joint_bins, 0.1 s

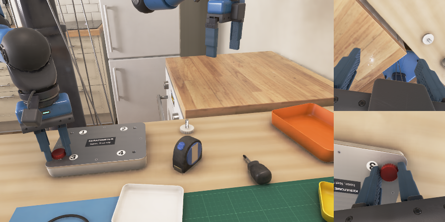R joints -1 9 87 0 -96 -163, 495 -210 53, 0 0 -100, -28 -96 0, 29. L joints 3 29 86 0 -115 -3, 589 245 205, 0 0 -100, 0 -100 0, 94. Torso joints 817. Base. Camera 984 -314 371, -67 58 -47, 67 74 -4

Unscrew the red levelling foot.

128 129 127 127 127 126 119 128 128 128 128 128 128 255 128 128 128 128
